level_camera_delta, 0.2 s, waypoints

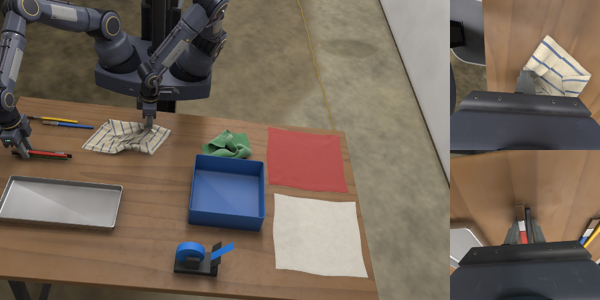R -508 1228 1074, 21 98 -1, 3 0 100, 27. L -125 1233 1260, 0 100 0, 8 0 -100, 0. Base. Camera 1248, 9 73 68, 99 -12 0

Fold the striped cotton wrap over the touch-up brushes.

R499503501499500501515 L500501501500500500502 B500500500
